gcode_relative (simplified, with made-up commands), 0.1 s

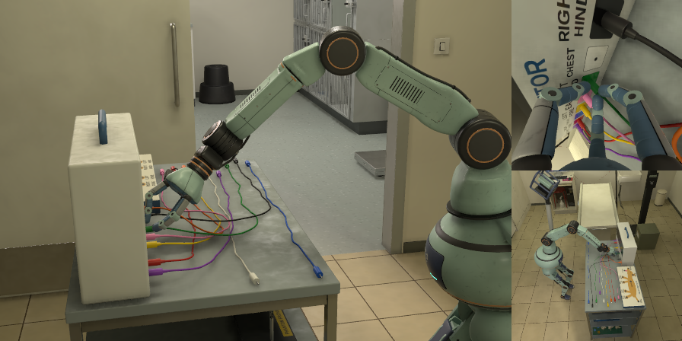R 718 71 51, 61 43 -66, -75 6 -65, 12, tips 0 -19 147, 8 7 146, -10 8 147. Base. Camera 446 1472 621, 3 -95 -30, -100 -2 -1

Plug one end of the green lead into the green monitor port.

G91 G1 X-0.7 Y0.0 Z-0.3 A0.0 B0.0 C0.0 S0.3
